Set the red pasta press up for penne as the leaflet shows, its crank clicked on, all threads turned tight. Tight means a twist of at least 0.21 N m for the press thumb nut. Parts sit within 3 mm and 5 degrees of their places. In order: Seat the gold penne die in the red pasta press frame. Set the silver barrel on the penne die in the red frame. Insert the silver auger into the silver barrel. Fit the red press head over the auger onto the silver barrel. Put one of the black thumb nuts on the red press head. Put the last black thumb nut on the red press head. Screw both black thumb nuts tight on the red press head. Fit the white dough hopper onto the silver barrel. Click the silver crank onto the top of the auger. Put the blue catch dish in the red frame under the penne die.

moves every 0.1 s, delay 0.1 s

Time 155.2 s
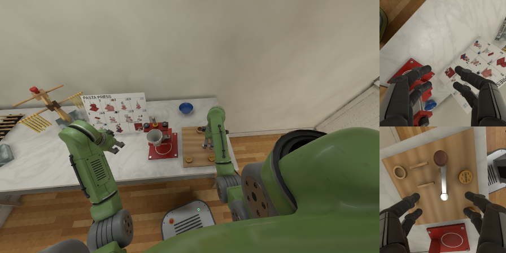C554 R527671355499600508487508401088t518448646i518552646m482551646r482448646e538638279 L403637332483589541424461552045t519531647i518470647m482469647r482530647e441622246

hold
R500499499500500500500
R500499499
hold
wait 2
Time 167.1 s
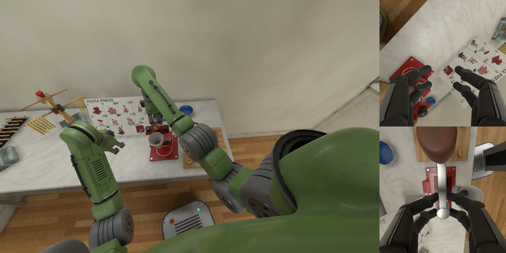C553 R456628360499600501508501400008t518488645i518512645m482518645r482483645e505588305 L403638332483589541424461552045t519531647i518470647m482469647r482530647e440624248

R501496499
R502493498
R502491498
hold
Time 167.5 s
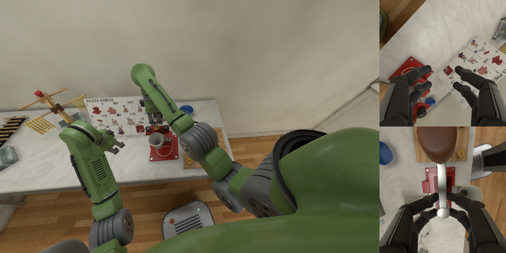C554 R456626359500600499508499400009t518488645i518512645m482518645r482483645e506587304 L404638332483590541424461552045t519531647i518470647m482469647r482530647e441624246

R502494498501499500500
hold
hold
R502499499
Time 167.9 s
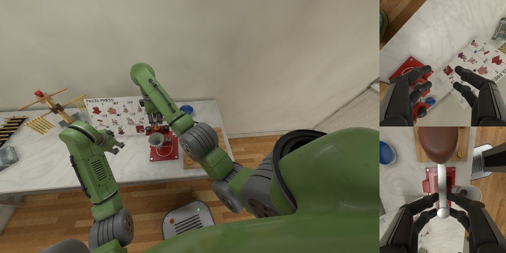C554 R456626359500600500509500400009t518488645i518513645m482518645r482483645e506586303 L404638331483589541424461552045t519531647i518470647m482469647r482530647e441624246

R502503499
R503504499
hold
R502500499
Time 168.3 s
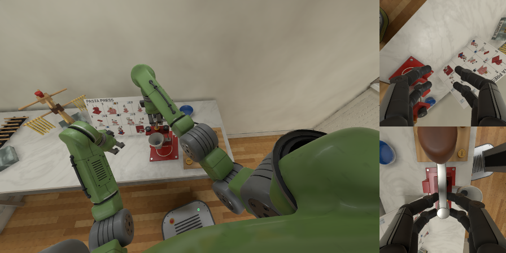C554 R456627359500600500509500400009t518488645i518512645m482518645r482483645e505588304 L403638331483589541424461552045t519531647i518470647m482469647r482530647e441624246

hold
Rt500528483i500459472m500460476r500540475
Rt500510495i500484493m500484494r500516494
Rt500499500i500500501m500500501r500500501
R502499499t500499500i500501500m500501500r500499500
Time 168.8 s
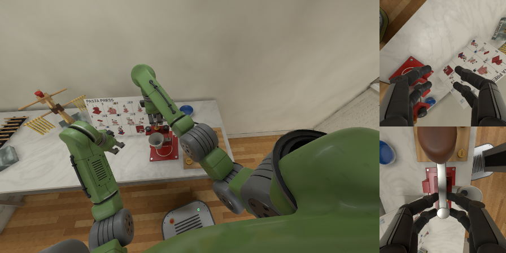C554 R456627359500600500509500400010t518487645i518513646m482519645r482482645e506588304 L403638332483589541424461552045t519531647i518470647m482469647r482530647e441624246

Rt500499500i500501500m500501500r500499500
R501499500t500499499i500501499m500501499r500499499
R501497500t500493500i500507500m500505500r500495500
R501487499t500486501i500516500m500513501r500487501
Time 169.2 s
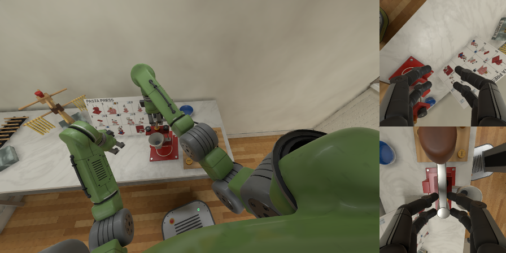C554 R456627359500600500509500400015t518485645i518516646m482522645r482480646e505587304 L403638332483589541424461552045t519531647i518470647m482469647r482530647e441624246

R501477502t500487501i500516500m500514501r500488501
R500476518500501500500t500491501i500510500m500508501r500493501
R500482535501503501500m500501500r500499500
R504491545503513502500m500497500
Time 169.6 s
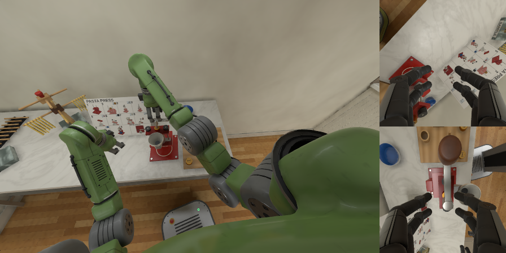C554 R456619364500600500508500400044t518471646i518531646m482534646r482469647e504581307 L403638332483589541424461552045t519531647i518470647m482469647r482530647e441624247

R511498546506525504500
R518503540509537507500
R523505533511543509500
R525507528511546510500
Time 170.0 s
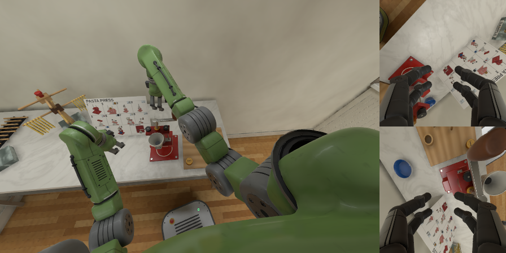C554 R461619383495599511462509408044t518470647i518531646m482531646r482469646e506582315 L404638331483589541424461553045t519531647i518470647m482469647r482530647e441624245

R524507528511547512500e515524500 Le499499502
R523508529510546514500
R522508530509545516500
R523508531508544518500
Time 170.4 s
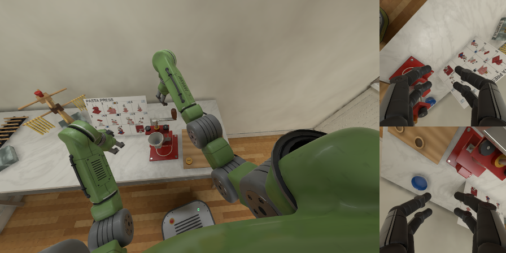C554 R470622396490595530413506452044t518470647i518531646m482531646r482469646e512590315 L403637332483589541424461552045t519531647i518470647m482469647r482530647e441623247

R523508530508543519500
R524507529506543521500
R524507529504543522500
R524507530500543522500
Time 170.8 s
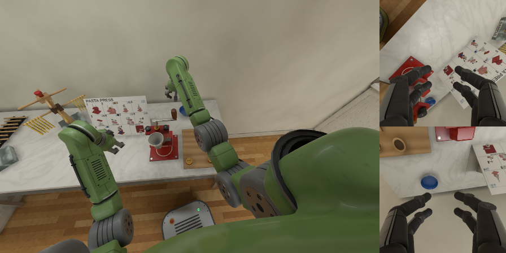C554 R479625409486589544403480511044t518470647i518531646m482531646r482469646e518595315 L403637331483589541424461552045t519531647i518470647m482469647r482530647e441623246

R523507531498543522500
R522507532496542523500
R522508531495541523500
R521506528495538521500
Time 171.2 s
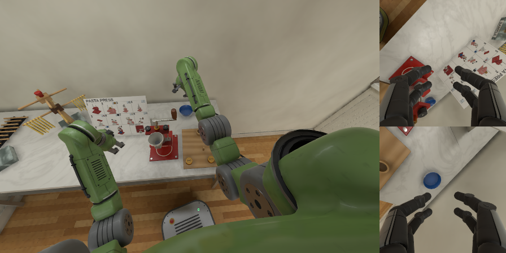C554 R488628423486587548436455563044t518470647i518531646m482531646r482469646e521592322 L403637332483589541424461552045t519531647i518470647m482469647r482530647e441623246

R519505524496533518500
R513503517497525514500
R509502510498517510500
R504500504499508505500
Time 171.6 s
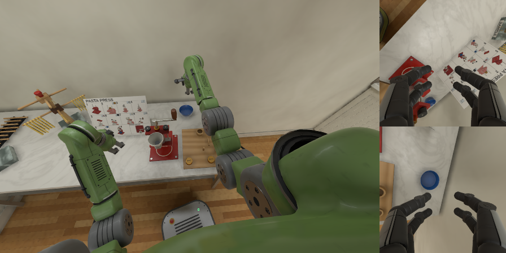C554 R494630431486587548472450582044t518470647i518531646m482531646r482469646e523589326 L403637331483589541424461552045t519531647i518470647m482469647r482530647e441623246

hold
hold
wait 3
R500499498
hold
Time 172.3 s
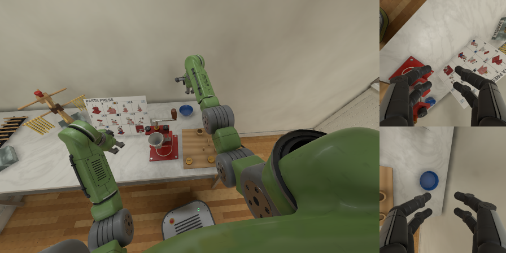C554 R494630431486587548477450583044t518470647i518531646m482531646r482469646e523588327 L403637331483589541424461552045t519531647i518470647m482469647r482530647e441623246

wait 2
R500501499 L500501499
R500504499e499505501 L500504499
R500509498e499512502 L500509499e500507500
R500515498e499517502 L501515499e500513500
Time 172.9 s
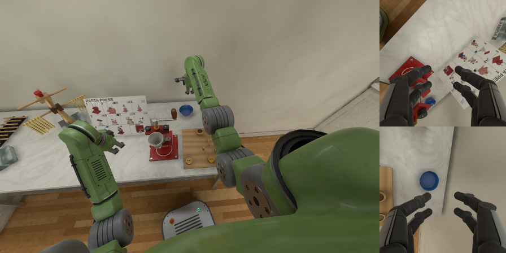C554 R494630432486587548477450583044t518470647i518531646m482531646r482469646e523588328 L403637332483589541424461552045t519531647i518470647m482469647r482530647e441622246

R500520499e499520502 L501520499e500519500
R501525499e499523501 L500525498e500525501
R501528499e499526501 L500529499e500527500
R501527499e499526501 L500527499e500526500
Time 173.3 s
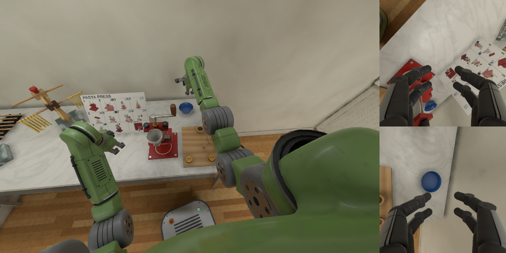C554 R494632432486587548477450583044t518470647i518531646m482531646r482469646e523589328 L403639331483589541424461552045t519531647i518470647m482469647r482530647e441622245

R500525498e499525501 L501525499e500525501
R500524498e499524501 L500524499e500525501
R500524498e499524501 L500524499e500525501
R500522499e499523502 L500523499e500524501
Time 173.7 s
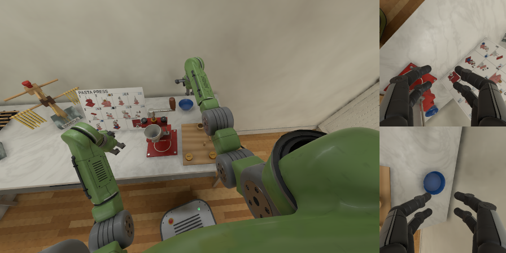C554 R494633431486587548477450583044t518470647i518531646m482531646r482469646e523591327 L403640332483589541424461552045t519531647i518470647m482469647r482530647e441623245

R500521499e499522502 L500522499e500523501
R500520499e499521502 L501521499e500522501
R501521499e499521501 L501521499e500522501
R501522499e499522501 L500522499e500523501
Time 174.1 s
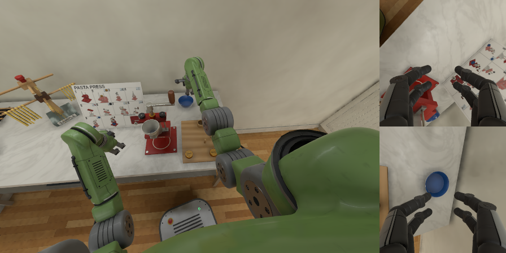C554 R494633432486587548477450583044t518470647i518531646m482531646r482469646e523589327 L403639332483589541424461552045t519531647i518470647m482469647r482530647e441622245

R501522498e499522501 L500522499e499523501
R500521499e499522501 L500521499e499522501
R500520499e499521501 L500521499e500522501
R500520499e499521501 L500521499e500522501
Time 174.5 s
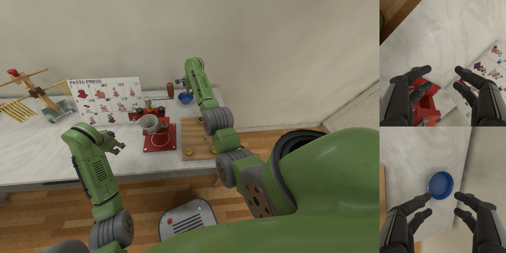C554 R494633432486587548477450583044t518470647i518531646m482531646r482469646e523589327 L403640332483589541424461552045t519531647i518470647m482469647r482530647e441622245

R500520498e499521501 L500521499e500522501
R500521498e499521501 L501521499e500522501
R500520499e499520501 L501520499e500521501
R501519499e499520502 L500519499e499520502
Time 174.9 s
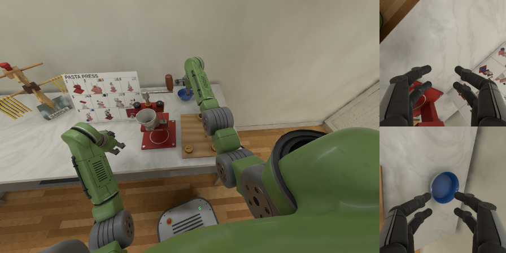C554 R494633431486587548477450583044t518470647i518531646m482531646r482469646e523590327 L403640332483589541424461552045t519531647i518470647m482469647r482530647e441623245

R501516499e499518502 L500516499e499519503
R501511499e499514502 L500511499e499515503
R500505499e499507502 L501505499e499508502
hold
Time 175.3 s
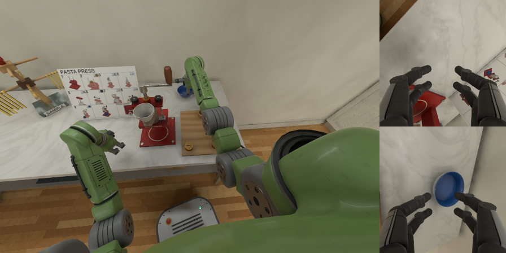C554 R494631432486587548477450583044t518470647i518531646m482531646r482469646e523590328 L403638332483589541424461552045t519531647i518470647m482469647r482530647e441623246

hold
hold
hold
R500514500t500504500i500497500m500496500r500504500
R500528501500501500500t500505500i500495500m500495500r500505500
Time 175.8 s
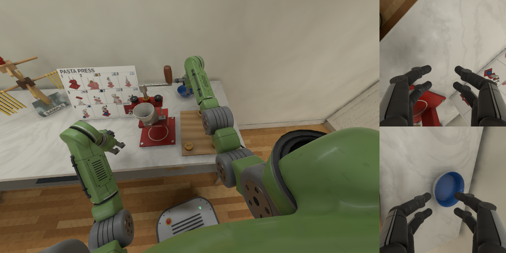C554 R494632432486587548477450583044t518470647i518531646m482531646r482469646e523590328 L403638332483589541424461552045t519531647i518470647m482469647r482530647e441623246

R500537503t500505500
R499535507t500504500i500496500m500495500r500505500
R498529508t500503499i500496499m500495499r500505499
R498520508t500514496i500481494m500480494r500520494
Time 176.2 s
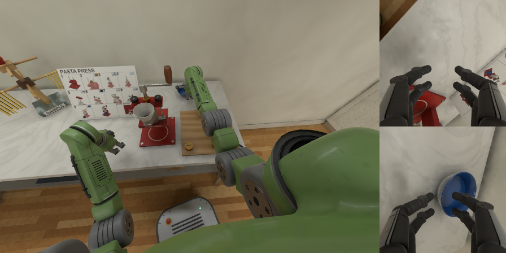C554 R494647434487587548477450584033t518477646i518525646m482525646r482476646e522595330 L403638332483589541424461552045t519531647i518470647m482469647r482530647e441623246

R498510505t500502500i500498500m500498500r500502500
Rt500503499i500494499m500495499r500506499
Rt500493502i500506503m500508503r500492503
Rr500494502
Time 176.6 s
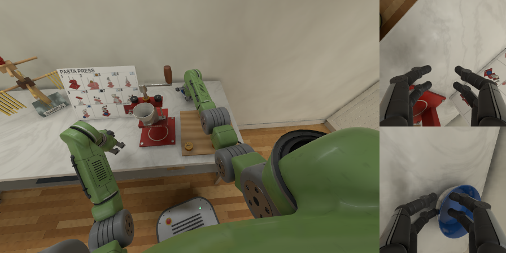C554 R493650436487587548478450584023t518481645i518520645m482517645r482481645e522594331 L403638332483589541424461552045t519531647i518470647m482469647r482530647e441623246

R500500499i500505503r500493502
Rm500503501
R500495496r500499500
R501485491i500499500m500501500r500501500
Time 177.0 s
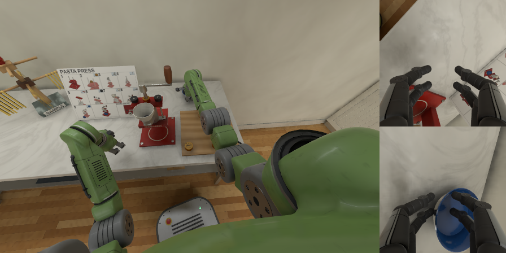C554 R493650436487587548478450584032t518477646i518526648m482522647r482473647e522595331 L403638332483589541424461552045t519531647i518470647m482469647r482530647e441623246

R502474488i500498499r500502499
R503464489500500499500r500503499 L500499498
R502461492i500498499
R501467497500499500500i500499499
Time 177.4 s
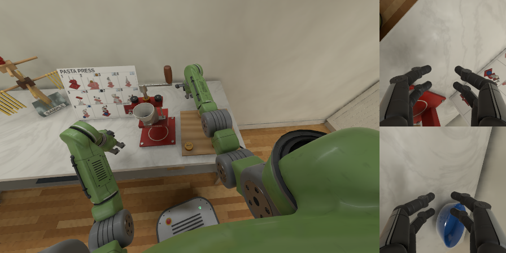C554 R494639432487586549477450583031t518477646i518524647m482523647r482476647e523594328 L403638331483589541424461552045t519531647i518470647m482469647r482530647e441623246

R500479500500499500500
R500490500
R500497499
hold
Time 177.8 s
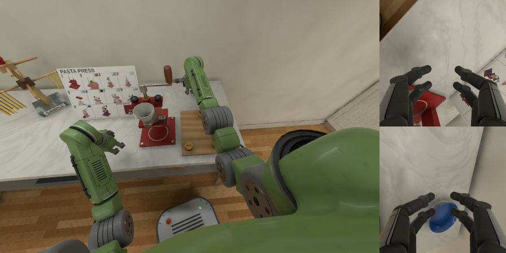C554 R494632432487587548476450583030t518477646i518523647m482523647r482476646e523590328 L403638331483589541424461552045t519531647i518470647m482469647r482530647e441623246

hold
hold
hold
R513499499500502500500
R528499499500505500500
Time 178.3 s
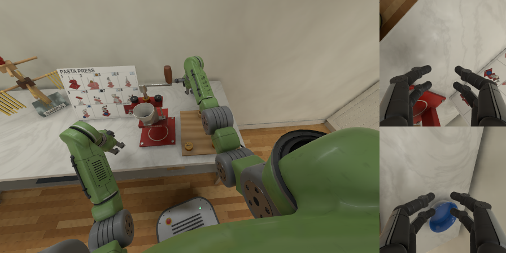C554 R494632432487587548476450583030t518477646i518523647m482523647r482476646e523590328 L403638331483589541424461552045t519531647i518470647m482469647r482530647e441623246

R543499499500507500500
R549498499500508500500
R544499500500508500500
R532499500500506500500
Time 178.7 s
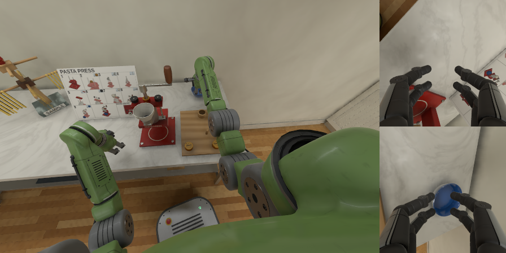C554 R512632432492587549485450585030t518477646i518523647m482523647r482476646e529592326 L403638331483589541424461552045t519531647i518470647m482469647r482530647e441623246

R516499499
R506499499
hold
hold
R499513499
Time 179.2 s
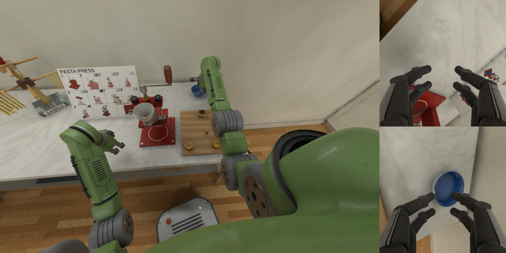C554 R518632433493587550488450586030t518477646i518523647m482523647r482476646e532592326 L403638332483589541424461552045t519531647i518470647m482469647r482530647e441623246

R499527500
R499537503499501500500
R499534507
R499528508
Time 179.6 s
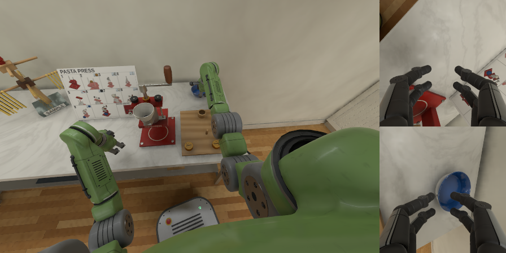C554 R517641433494587549488451586030t518477646i518523647m482523647r482476646e532595326 L403638332483589541424461552045t519531647i518470647m482469647r482530647e441623246

R499520507
R499509504
R500502501
hold
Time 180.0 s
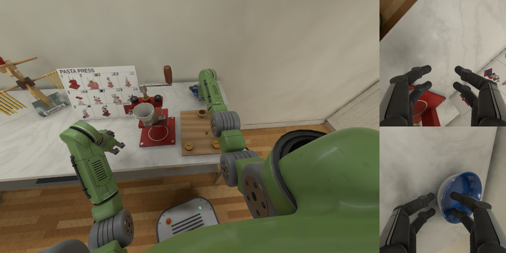C554 R517650436494587549489451586030t518477646i518523647m482523647r482476646e531597329 L403638331483589541424461552045t519531647i518470647m482469647r482530647e441623246

hold
Rt500504500i500495500m500495500r500505500
hold
Rt500504500m500495500
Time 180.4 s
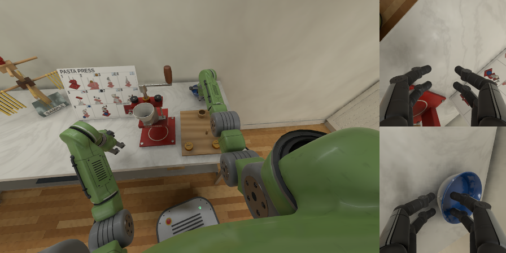C554 R517650437494587549489451586026t518479646i518521647m482521647r482478646e531597329 L403638331483589541424461552045t519531647i518470647m482469647r482530647e441623246

Rt500504500i500495500m500495500r500505500
Rt500504500i500495500m500495500r500505500
Rt500504500i500495500m500495500r500505500
Rt500504500i500495500m500495500r500505500
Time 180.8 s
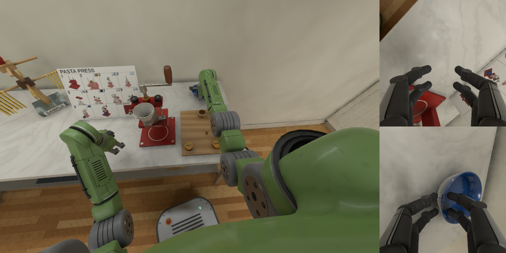C554 R517650437494587549489451586014t518485646i518515647m482515647r482485647e531597329 L403638331483589541424461552045t519531647i518470647m482469647r482530647e441623246

Rt500504500i500495500m500495500r500505500
Rt500504500i500495500m500495500r500505500
Rt500504500i500495500m500495500r500505500
Rt500504500i500495500m500495500r500505500
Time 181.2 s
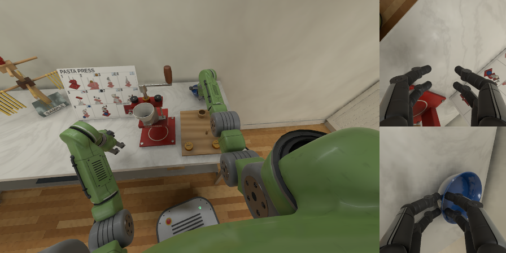C554 R517650437494587549489451586006t518488646i518510647m482510647r482489647e531597329 L403638331483589541424461552045t519531647i518470647m482469647r482530647e441623246

Rt500499500i500495500m500495500r500505500
Rt500502499i500497498m500496498r500503498
Rt500505497i500493496m500491495r500508496
Rt500508497i500489494m500488494r500512494
Rt500506498i500492497m500491496r500509496
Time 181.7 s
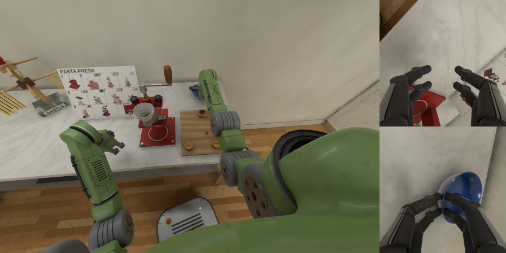C554 R517650437494587549489451586001t518490646i518507646m482508647r482491647e531597329 L403638331483589541424461552045t519531647i518470647m482469647r482530647e441623246

Ri500493497r500509496
hold
R500494499i500492496
R500485499
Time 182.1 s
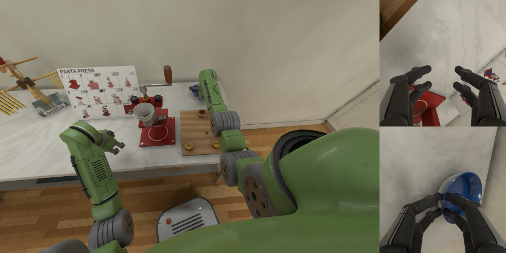C554 R517650436494587549489451586000t518491646i518507646m482508646r482492646e531597329 L403638331483589541424461552045t519531647i518470647m482469647r482530647e441623246

R500477499
R500476499
R500481499i500491496m500489495
R500490498t500506497i500489495m500488494r500511495
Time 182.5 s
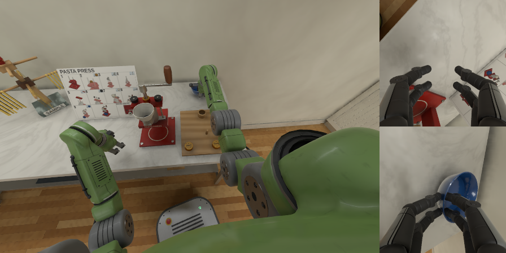C554 R517643437494587549489451586000t518491646i518507646m482508647r482492646e531594329 L403638331483589541424461552045t519531647i518470647m482469647r482530647e441623246

Rt500507497i500488494m500487494r500512495
Ri500487494
Rm500486494
R498496492501500500500
